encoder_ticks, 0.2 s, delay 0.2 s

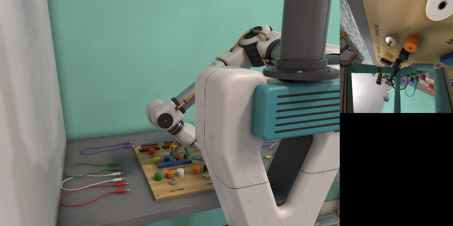R joints 103 9 -126 103 99 -103 96, 491 -165 45, -10 -74 -67, 99 -13 0, 5, tips 0 -12 165, 4 6 164, -5 6 164. Torso joints 334. Base. Camera -292 259 516, 91 -28 -31, -29 -96 -1
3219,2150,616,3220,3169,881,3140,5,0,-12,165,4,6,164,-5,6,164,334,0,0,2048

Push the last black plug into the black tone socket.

3209,2130,608,3203,3174,864,3143,0,0,2,158,-7,-4,156,8,-4,154,334,0,0,2048
